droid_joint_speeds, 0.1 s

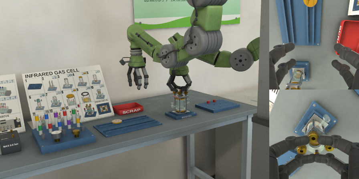R joints -35 7 33 72 114 145 116, 477 35 132, 8 -11 -99, 79 61 0, 12, tips 19 -15 131, 18 14 131, -18 6 130, -18 -5 129. L joints 4 8 48 57 119 149 -65, 561 232 179, 0 0 -100, 100 -1 0, 74, tips 19 45 146, 18 -45 147, -18 -45 146, -18 45 146. Torso joints 837. Base. Camera -702 881 467, 87 -44 -21, -46 -89 -5

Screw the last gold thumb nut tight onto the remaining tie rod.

[0.02, 0.19, -0.20, 0.00, -0.45, 0.65, 1.62, 1.00, 0.000, 0.000, 0.000, 0.000, 0.000, 0.000, 0.000, 0.000, 0.000, 0.000, 0.000, 0.000, 0.00, 0.00, 0.00, 0.00, 0.00, 0.00, 0.00, 0.41, 0.000, 0.000, 0.000, 0.000, 0.000, 0.000, 0.000, 0.000, 0.000, 0.000, 0.000, 0.000, 0.000, 0.000, 0.000, 0.00]
